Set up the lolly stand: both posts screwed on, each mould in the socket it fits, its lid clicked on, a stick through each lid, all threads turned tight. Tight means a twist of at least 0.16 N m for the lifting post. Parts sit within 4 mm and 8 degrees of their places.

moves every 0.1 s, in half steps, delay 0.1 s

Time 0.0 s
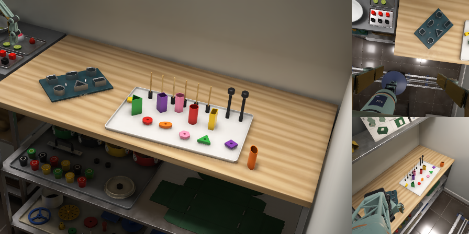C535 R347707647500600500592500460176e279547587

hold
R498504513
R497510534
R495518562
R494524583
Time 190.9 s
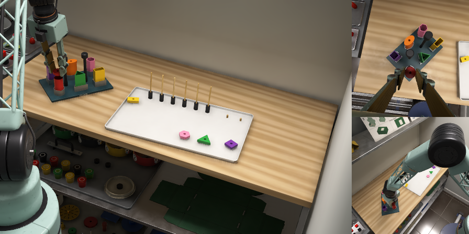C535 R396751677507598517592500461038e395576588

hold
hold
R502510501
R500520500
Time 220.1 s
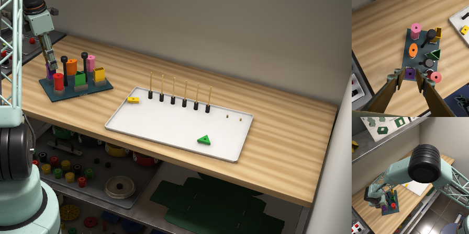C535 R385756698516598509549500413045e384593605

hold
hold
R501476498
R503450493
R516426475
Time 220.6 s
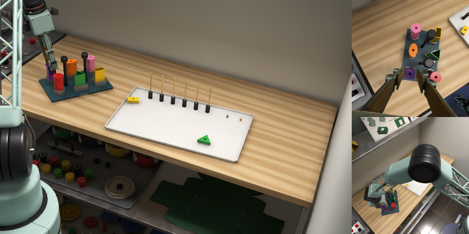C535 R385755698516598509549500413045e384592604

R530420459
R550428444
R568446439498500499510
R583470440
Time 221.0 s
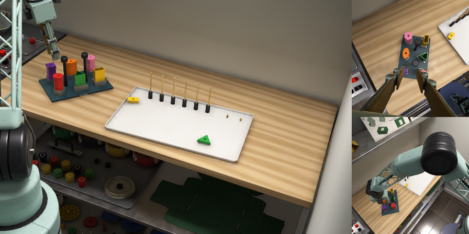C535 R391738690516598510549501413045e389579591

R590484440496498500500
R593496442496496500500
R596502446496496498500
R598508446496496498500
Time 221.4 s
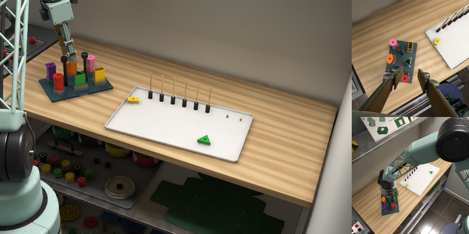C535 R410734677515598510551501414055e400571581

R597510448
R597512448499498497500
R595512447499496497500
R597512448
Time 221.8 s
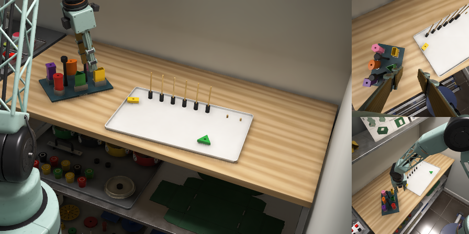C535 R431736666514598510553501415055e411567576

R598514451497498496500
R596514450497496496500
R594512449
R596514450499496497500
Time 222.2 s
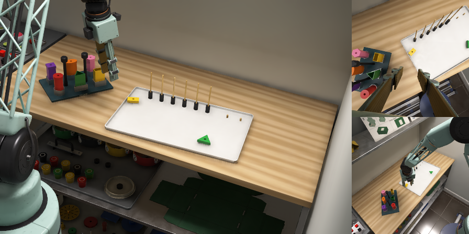C535 R453739654514598511556501417055e423565571

R596512450
R597512448499498497500
R597512448497496496500
R596512450497496496500
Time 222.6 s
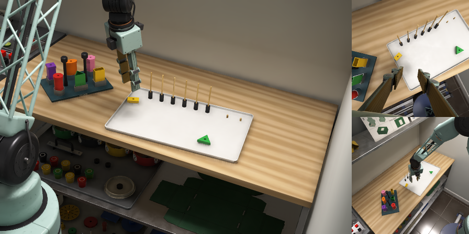C535 R474742643513598511558502419055e435565567

R596514450
R596514450499498497500
R596516450499496497500
R597516448
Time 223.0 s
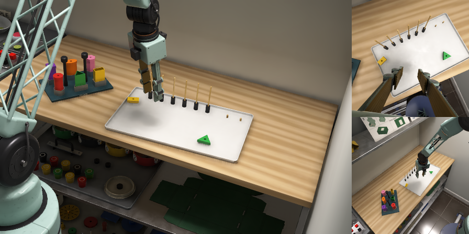C535 R495744633513599511560502420055e448566562

R596516450498496495500
R596518450
R596520450499498497500
R596526450499496497500
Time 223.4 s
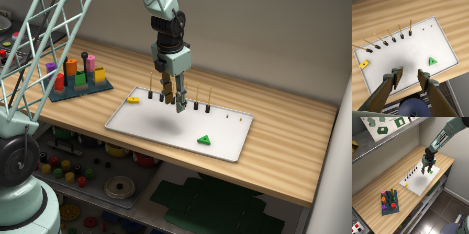C535 R516748621513598512563501422055e461569558

R593532453
R581540458500498496500
R570548464500498496500
R549552475497498496500
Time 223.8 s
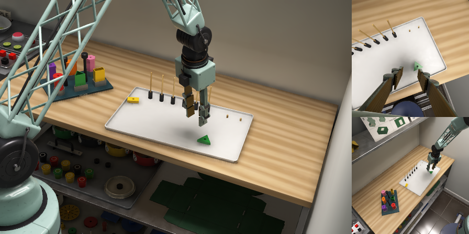C535 R535755611512598513565502424055e476575555

R531550486
R514540493
R505526498
R499512502
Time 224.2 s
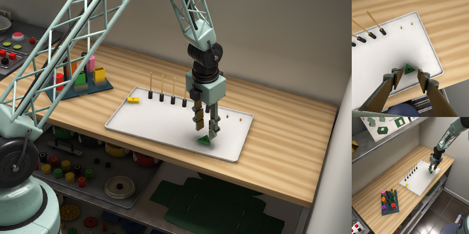C535 R543765607512599512566501425055e485582556

hold
hold
hold
R500516500
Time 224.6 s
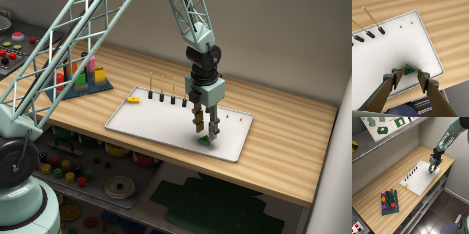C535 R543767607513598512566500425055e486583558

R500530500
R500536500
R500532500
R500524500
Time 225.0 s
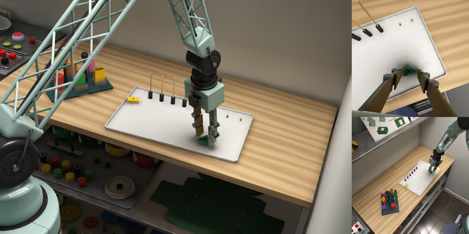C535 R543772607513598511566500425055e488586560

R500516500
hold
hold
hold
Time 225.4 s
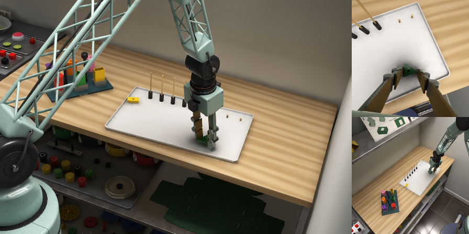C535 R543776607513598511566500425055e490588561

R500500500500500500460
R500502500500500500460
R500500500500500500460
hold
R500500500500500500460
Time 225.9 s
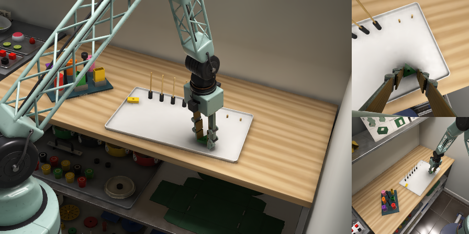C535 R543776607513598512566500425044e490588561

R500500500500500500490
R500500500500500500490
R500500500500500500490
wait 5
R497476501
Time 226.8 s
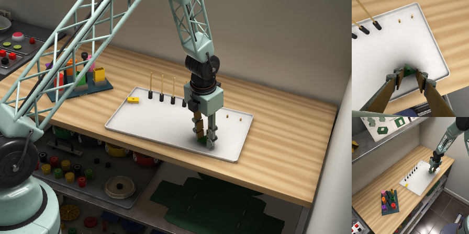C535 R543776607513598512566500425044e490588561

R494450504
R475430515500494500500
R456428528499490502500
R436434538497488501500
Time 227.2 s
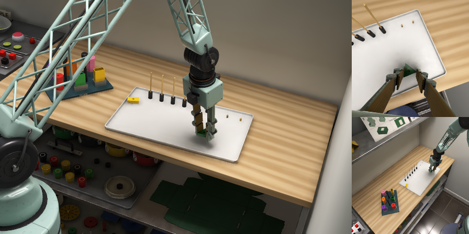C535 R541767609514598512567500426044e484582558

R424444549499484502500
R417462554499482502500
R413470554498482504500
R412478556500482504500
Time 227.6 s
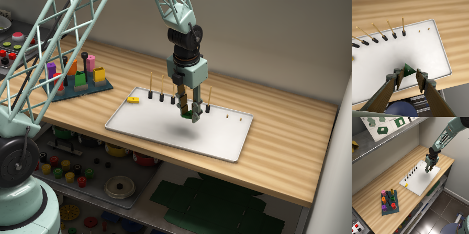C535 R525754618513598512575498434044e469574559

R412482556500482504500
R412486556501482503500
R411486558501482503500
R411486558503484504500
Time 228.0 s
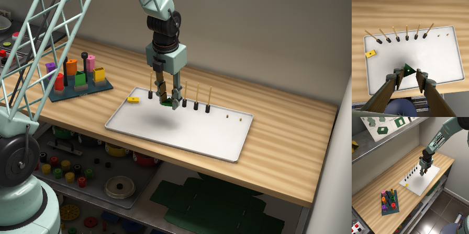C535 R506750630511599513583498444044e457570563

R409488557502484505500
R409488557502482505500
R409488557501482503500
R409486557501482503500
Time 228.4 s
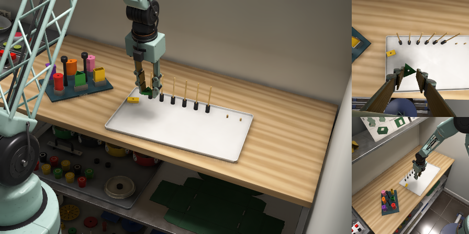C535 R486747643509599514589499455044e446569568

R409486557503482504500
R411486558503482504500
R409486557503482504500
R409486557501482503500
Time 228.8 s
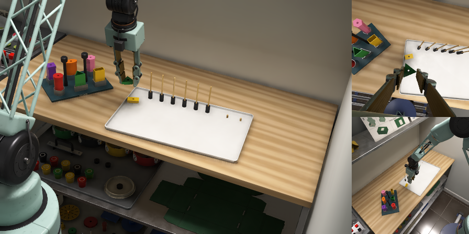C535 R467743655507599515594498467044e434568572

R409488557503482504500
R409490557503482504500
R409492557503482504500
R412496556503484504500
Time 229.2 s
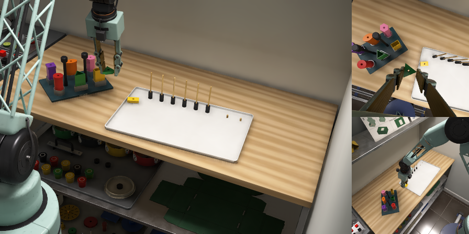C535 R447740667505599516598498480044e424569576

R414502557503484504500
R420508553503484504500
R429516548503486504500
R444528540503490504500
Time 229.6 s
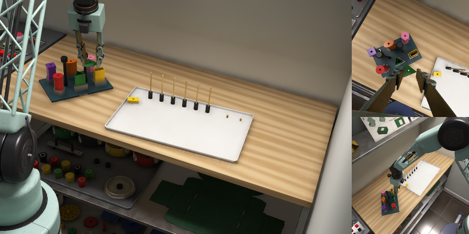C535 R428740678503599517600499492044e415572583

R457536531
R473540520504498502500
R485536513
R493528506
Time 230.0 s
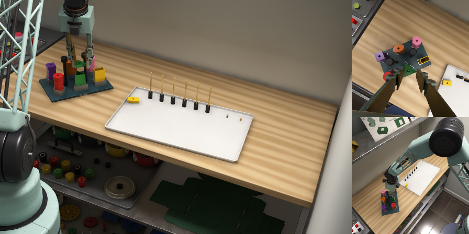C535 R418747685501599517600499496044e410578590

R497520501
R500510500
hold
hold
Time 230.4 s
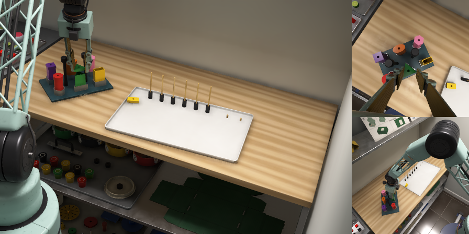C535 R417752686501598518600500496044e410580592

hold
R500510500
R500520500
R500524500
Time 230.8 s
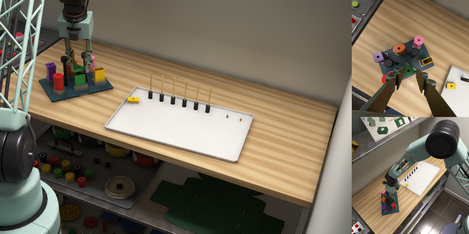C535 R417752686501598518600500496044e410580593

R500522500
R500520500
R500520500
R500520500
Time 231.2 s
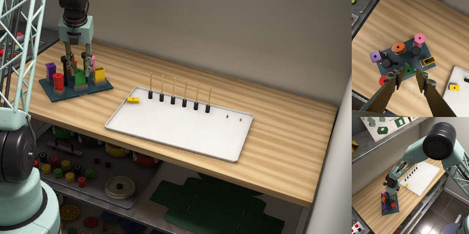C535 R417757686501598518600500496044e411583595

R500524500
R500526500
hold
hold
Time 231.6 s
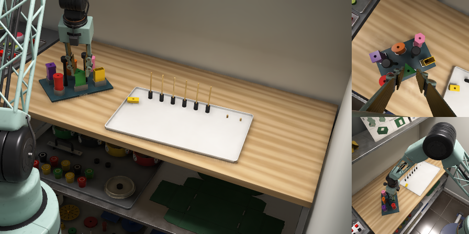C535 R417757686500598519600500497044e411583596

R501510498
R501494498
R501482498
R500472500
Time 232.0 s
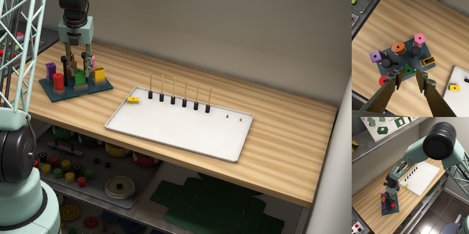C535 R417756686500598519600500496044e411582595

R500478500
R500486500
R501494498
hold
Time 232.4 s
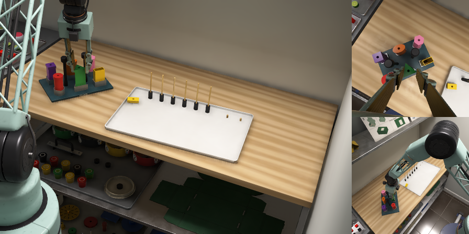C535 R417752686501598518600500496044e410580593

hold
R500500500
R500502500
R500514500
R500524500
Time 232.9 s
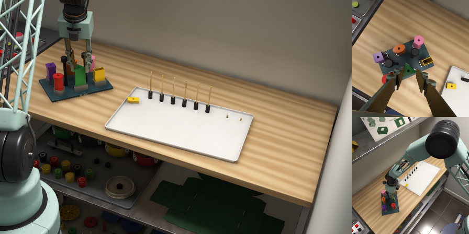C535 R417752686500598519600500496044e410581593

R501526498
R501518498498498499511
hold
R501504498498500499500
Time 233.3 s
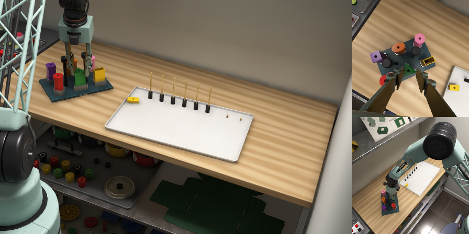C535 R417756686500598519600500497044e411582595

R500500500
hold
hold
hold
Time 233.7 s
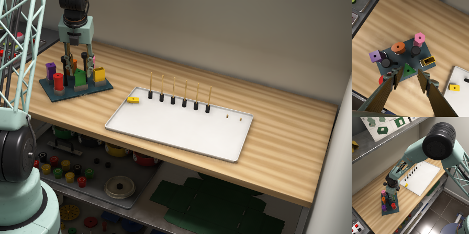C535 R417757686501598518600500497055e411583596

R503476499
R509452495500498500483
R529434485500494500500
R551434480498488499500
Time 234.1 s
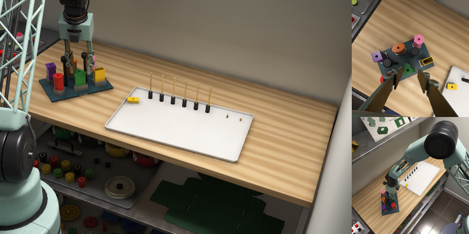C535 R418752685501598518600500497054e411580592

R562452476496470500500
R560470480494452499500
R563490483493444497500
R564494481495444497500
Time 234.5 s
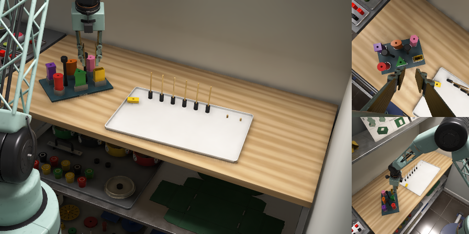C535 R430741681498599516598499519038e418574585

R567500480496444498500
R568508481496442500500
R569514486496440500500
R571522489498438499500
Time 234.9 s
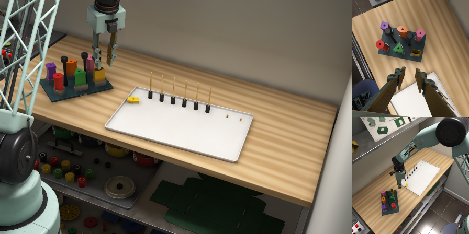C535 R444740677492599511581500559038e429576584

R569528488500436500500
R566534487501436503500
R562540489501438503500
R554542492501442503500
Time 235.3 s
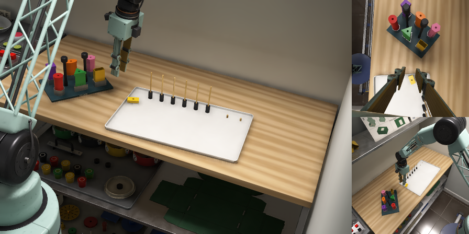C535 R459746674486599505544501590038e440582589

R545544494503448504500
R536546493504460502500
R532544493503474499500
R525546494501488498500
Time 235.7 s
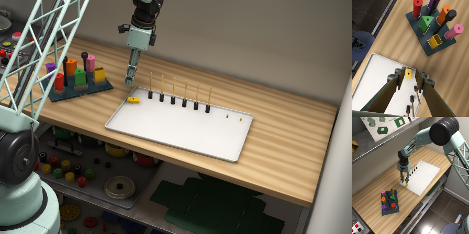C535 R470756673482598500506501600038e450591594

R521548497501496498500
R516538499
R507526499
R501514498
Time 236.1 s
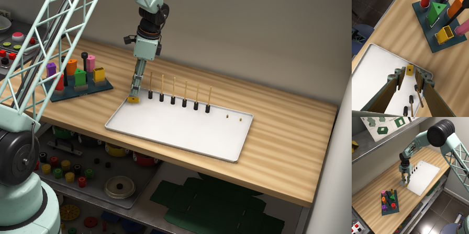C535 R475765672482598500500500600038e455597598

hold
hold
hold
R500516500
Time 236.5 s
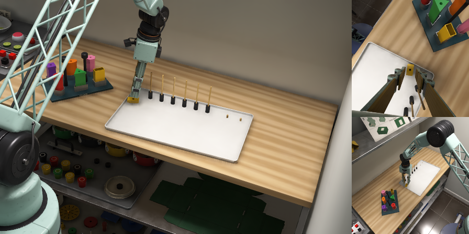C535 R475767672482598500500500600038e455598598

R500530500
R500536500
R500532500
R500524500
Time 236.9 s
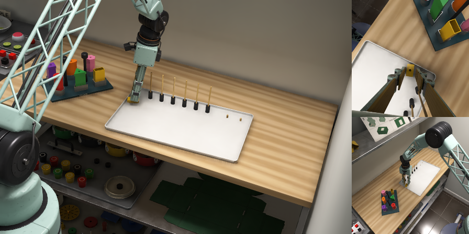C535 R475772672482598500500500600038e456601601

R500516500
hold
hold
R500500500
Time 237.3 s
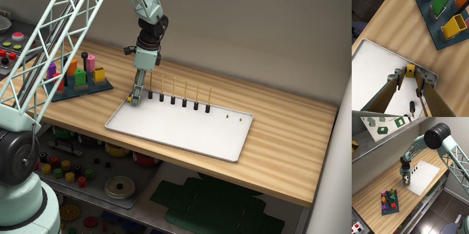C535 R475776672482598500500500600038e457603602

R500500500500500500462
hold
hold
hold
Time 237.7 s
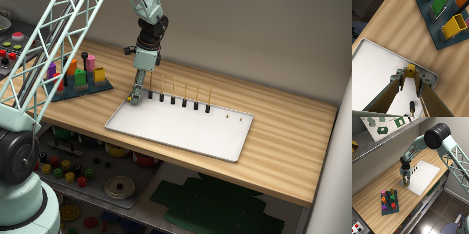C535 R475776672482598500500500600026e457603602

hold
hold
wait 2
R497474501
R494446504
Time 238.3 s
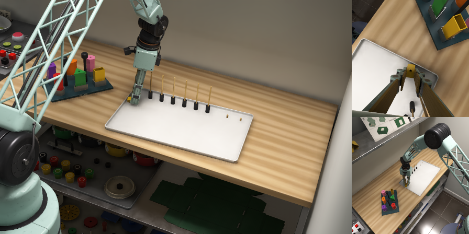C535 R475774672482598500500500600026e456602601

R477420511500494500500
R456416524500488500500
R436420534497478501500
R424432544497468501500
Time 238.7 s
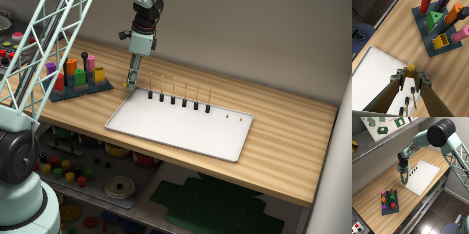C535 R468758675483599500494499600026e451594597

R419448555497464501500
R417458560499466502500
R422470563501468503500
R431480563501470503500
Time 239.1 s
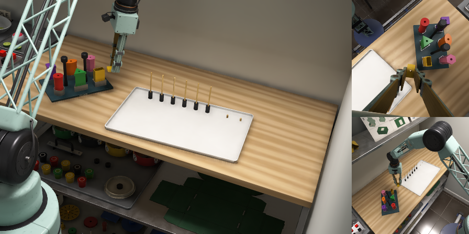C535 R451747687485599494469501595026e438593600

R441496556501474503500
R450510550501480503500
R467524538501488503500
R479530526
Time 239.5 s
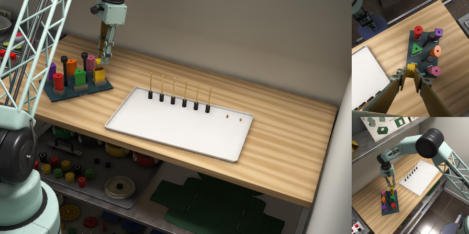C535 R439746698485598490452502588026e430599608

R491526514504500502500
R498520504
hold
R500504500
